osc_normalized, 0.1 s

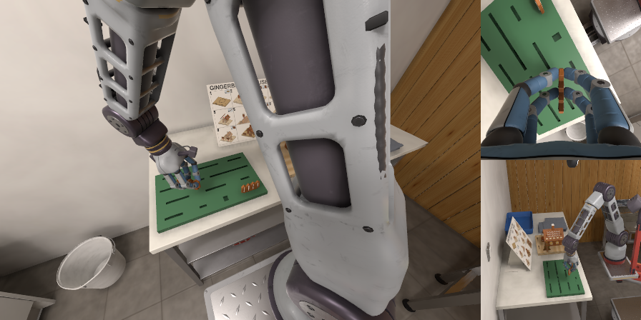R 652 183 124, -8 -28 -96, -88 48 -7, 3, tips 19 -8 147, 18 10 147, -18 10 147, -18 -9 146. Base. Camera 290 159 531, 67 -27 -69, -38 -93 0

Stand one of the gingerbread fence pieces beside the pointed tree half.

[0.032, -0.073, 0.013, -0.005, 0.010, -0.113, 1.00, 0.000, 0.000, 0.000, 0.000, 0.000, 0.000, 0.000, 0.000, 0.000, 0.000, 0.000, 0.000, 0.000, 0.000, 0.000]
